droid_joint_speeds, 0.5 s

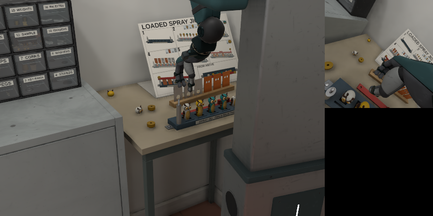R joints -12 79 128 -65 -2, 376 84 113, 1 -2 -100, 97 24 1, 34, tips 15 22 125, 24 71 126, 6 71 126. Torso joints 942. Base. Camera -693 450 551, 88 -23 -42, -27 -96 -2

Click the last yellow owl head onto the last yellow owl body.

[-0.24, -0.08, -0.54, 0.62, 0.00, 0.65, 0.000, 0.000, 0.000, 0.000, 0.000, 0.000, 0.000, 0.000, 0.000, 0.000, 0.000, 0.000, 0.000]
